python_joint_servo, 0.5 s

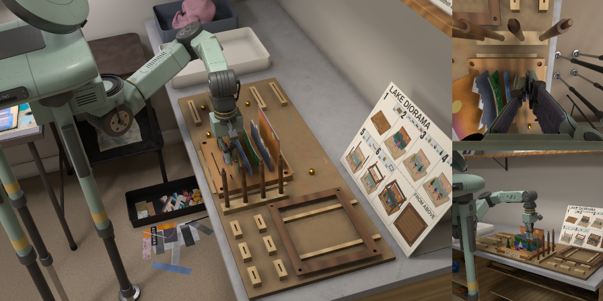R joints -22 107 73 121 67 95 -5, 507 -258 150, -1 0 -100, -99 14 1, 2. Torso joints 618. Base. Camera 117 -1370 1126, 25 73 -63, 92 -39 -9
arm.servo_j([-0.387, 1.859, 1.272, 2.118, 1.163, 1.659, -0.079])
arm.gripper.move(0.002)
torso.move(0.618)
base.move(0.000, 0.000, 0.000)

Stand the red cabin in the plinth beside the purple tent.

arm.servo_j([-0.470, 1.778, 1.376, 2.222, 1.289, 1.598, -0.062])
arm.gripper.move(0.000)
